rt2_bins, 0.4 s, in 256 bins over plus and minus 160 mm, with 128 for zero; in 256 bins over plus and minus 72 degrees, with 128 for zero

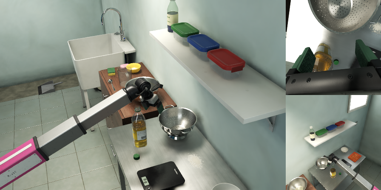R 956 125 240, 33 4 -94, 52 -84 15, 94. Camera 471 -1266 1255, 25 81 -53, 94 -32 -6

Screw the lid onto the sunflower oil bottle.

0 130 114 128 126 129 140 103
